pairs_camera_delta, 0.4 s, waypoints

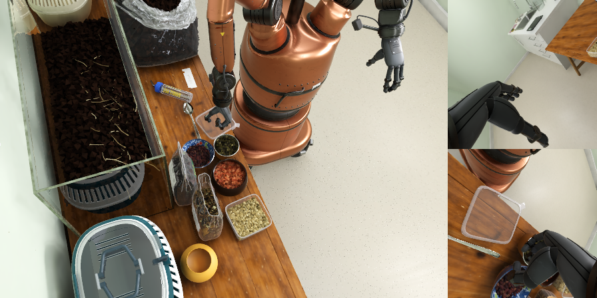R -43 -87 1298, -65 58 50, 76 40 52, 13, tips 14 21 90, 14 56 91, 5 37 62, -8 34 55. L 439 -208 1027, -7 49 87, -35 -83 44, 81, tips 13 10 103, 18 -89 104, 3 -89 105, -11 -90 102. Camera 1180, 7 -49 -87

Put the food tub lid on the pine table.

R: position x=-41 y=-2 z=+31 rotation rx=+14.2 ry=+9.3 rz=-19.0 grip=-1 thumb thumb_x=+0 thumb_y=+0 thumb_z=+0 index index_x=+0 index_y=+1 index_z=+0 middle middle_x=+0 middle_y=+0 middle_z=+1 ring ring_x=+0 ring_y=+0 ring_z=+0 | L: position x=+0 y=+1 z=+0
